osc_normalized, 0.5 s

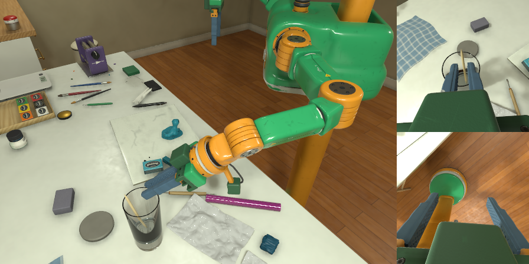R 308 -132 258, 0 0 -100, 0 -100 0, 80. L 340 531 186, 76 7 -65, 9 -100 0, 14. Camera 166 872 630, 16 -76 -63, -98 -20 -1

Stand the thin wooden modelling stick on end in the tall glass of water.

[-0.004, -0.001, 0.001, 0.000, 0.000, 0.000, -1.00, -0.249, -0.026, 0.365, -0.002, -0.006, 0.004, -0.99]
